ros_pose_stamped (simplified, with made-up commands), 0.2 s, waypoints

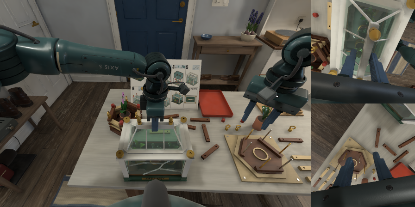R 388 -286 323, -1 0 -100, 62 78 -1, 40. L 430 2 258, -1 2 -100, -100 1 1, 28. Base. Head 0 42. Camera 113 0 635, 74 0 -67, 0 -100 0
right_pose: {position: {x: 0.3875, y: -0.2863, z: 0.3230}, orientation: {x: -0.330, y: -0.944, z: 0.002, w: 0.007}}
right_gripper: {position: 0.0401}
left_pose: {position: {x: 0.4303, y: 0.0023, z: 0.2575}, orientation: {x: -0.705, y: 0.709, z: 0.012, w: 0.002}}
left_gripper: {position: 0.0277}
base: {forward: 0.0000, left: 0.0000, turn_left: 0.000}
head: {pan: 0.000, tilt: 0.732}

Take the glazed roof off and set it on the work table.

right_pose: {position: {x: 0.3873, y: -0.2862, z: 0.3228}, orientation: {x: -0.330, y: -0.944, z: 0.002, w: 0.007}}
left_pose: {position: {x: 0.4304, y: 0.0013, z: 0.2575}, orientation: {x: -0.705, y: 0.709, z: 0.012, w: 0.002}}
left_gripper: {position: 0.0217}
base: {forward: -0.0001, left: -0.0002, turn_left: 0.000}
head: {pan: 0.001, tilt: 0.732}
